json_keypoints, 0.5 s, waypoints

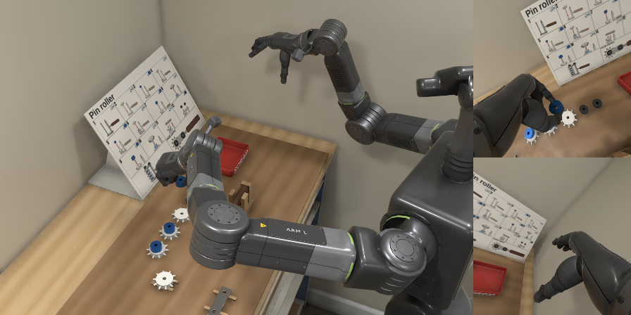R 597 -183 331, 38 -1 -92, 92 0 38, 96, tips 15 -12 123, 21 106 124, 4 106 125, -13 107 122, -28 104 102. L 608 183 152, 6 -24 -97, -96 -27 1, 14, tips 15 -26 124, 15 -64 126, 7 -45 62, -10 -43 56, -22 -42 51. Base. Camera -148 914 1100, 47 -61 -64, -78 -62 1
{"right": {"points": [551.3, -182.2, 441.4, 543.9, -183.0, 308.3, 651.0, -182.7, 352.9], "thumb": [15.0, -12.1, 123.1], "index": [21.1, 105.7, 124.2], "middle": [4.0, 106.3, 125.3], "ring": [-12.5, 106.7, 121.6], "little": [-28.1, 104.4, 102.2]}, "left": {"points": [600.9, 212.0, 268.5, 591.9, 178.6, 152.4, 624.3, 187.6, 152.1], "thumb": [15.1, -26.0, 124.2], "index": [14.9, -64.3, 125.5], "middle": [6.9, -45.1, 62.4], "ring": [-9.9, -43.3, 55.6], "little": [-21.6, -41.6, 51.1]}, "base": [0.0, 0.0, 0.000]}

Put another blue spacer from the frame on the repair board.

{"right": {"points": [552.6, -181.7, 442.5, 543.1, -182.4, 309.6, 650.9, -182.1, 352.5], "thumb": [14.9, -12.0, 123.1], "index": [21.1, 105.6, 124.2], "ring": [-12.6, 106.7, 121.6]}, "left": {"points": [605.8, 210.6, 169.1, 604.2, 179.7, 52.7, 623.5, 185.1, 52.7], "thumb": [16.6, -43.9, 119.3], "index": [18.0, -46.4, 119.6], "middle": [6.8, -44.1, 63.7], "ring": [-10.3, -42.7, 55.5], "little": [-21.2, -41.6, 51.1]}, "base": [-0.1, 0.0, 0.000]}
